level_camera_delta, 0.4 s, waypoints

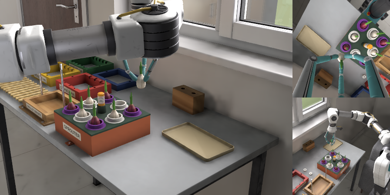R -15 409 1166, 0 100 0, -74 0 67, 22, tips 0 -17 199, 16 9 199, -15 9 199. Base. Camera 605, 0 38 92, 100 0 0

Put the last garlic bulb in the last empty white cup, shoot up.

R425543537500500501486t500505499i494497498m506496498 B500500500
